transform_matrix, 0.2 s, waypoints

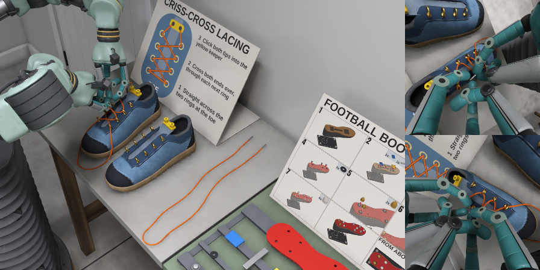R 490 41 127, 56 33 -76, -64 -42 -65, 7, tips 0 24 111, 5 0 144, -5 1 144. L 506 54 129, -16 -42 -89, -82 -45 36, 21, tips 0 -29 103, 12 -7 146, -12 -7 147. Base. Camera 423 -1027 1000, 22 68 -70, 95 -31 0
right matrix: 0.532 -0.637 0.558 0.490 -0.846 -0.415 0.333 0.041 0.020 -0.650 -0.760 0.127; gripper: 0.007; thumb: 0.000 0.024 0.111; index: 0.005 0.000 0.144; middle: -0.005 0.001 0.144
left matrix: 0.547 -0.821 -0.163 0.506 -0.793 -0.445 -0.417 0.054 0.269 0.357 -0.894 0.129; gripper: 0.021; thumb: 0.000 -0.029 0.103; index: 0.012 -0.007 0.146; middle: -0.012 -0.007 0.147
base: 0.000 0.000 0.000

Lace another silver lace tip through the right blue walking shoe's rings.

right matrix: 0.618 -0.691 0.375 0.487 -0.786 -0.534 0.310 0.034 -0.014 -0.486 -0.874 0.122; gripper: 0.016; index: -0.012 -0.003 0.134; middle: 0.012 -0.002 0.133
left matrix: 0.483 -0.862 -0.156 0.520 -0.811 -0.373 -0.451 0.072 0.330 0.344 -0.879 0.137; thumb: 0.000 -0.028 0.101; index: 0.013 -0.006 0.146
